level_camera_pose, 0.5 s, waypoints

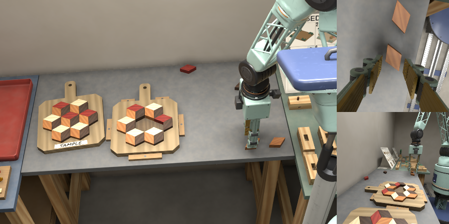R 198 1429 1099, 0 100 0, 7 0 -100, 46. Base. Camera 2285, -5 76 65, 100 6 0
R550857525500600500507500400046 B500500500

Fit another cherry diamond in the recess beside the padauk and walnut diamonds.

R549862525500600500507500400046
